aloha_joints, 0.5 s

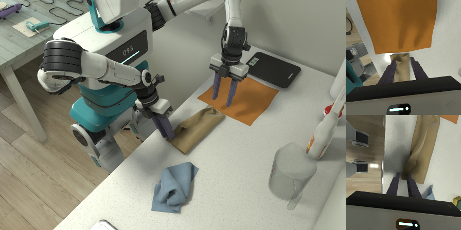R joints 137 14 -129 133 -93 44 21, 365 -55 931, 34 10 -94, 94 1 34, 26. L joints 123 44 -119 105 -63 72 -36, 447 170 988, 1 -17 -99, 100 3 1, 51. Torso joints 339. Base. Camera 864 -595 1837, -44 51 -74, 77 64 -3
[2.153, 0.761, -2.069, 1.835, -1.092, 1.257, -0.633, 0.39, 2.391, 0.240, -2.259, 2.322, -1.622, 0.765, 0.375, 0.20, 0.339, 0.000, 0.000, 0.000]

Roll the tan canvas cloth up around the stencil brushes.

[2.111, 0.735, -2.022, 1.780, -1.106, 1.297, -0.899, 0.45, 2.435, 0.314, -2.227, 2.312, -1.435, 0.794, 0.195, 0.20, 0.339, 0.000, 0.000, 0.000]
